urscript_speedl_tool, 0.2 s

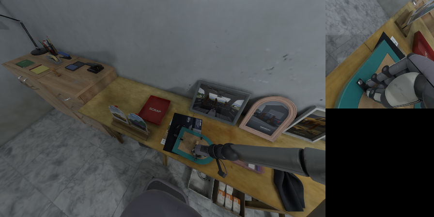R 188 639 171, 0 100 0, -90 0 44, 0, tips 13 33 104, 21 43 106, 5 43 104, -9 34 54. Base. Head 25 51. Camera 672, 0 78 62, 100 0 0

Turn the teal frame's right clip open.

speedl(in_tool([0.002, 0.000, 0.005, 0.00, 0.00, 0.00]), a=5)
rq_move(255)
set_thumb([0.000, 0.007, -0.005])
set_index([-0.005, -0.005, -0.003])
set_middle([-0.001, -0.005, -0.002])
set_ring([0.000, 0.000, -0.007])
set_base([0.000, 0.000, 0.00])
set_head([0.00, 0.00])
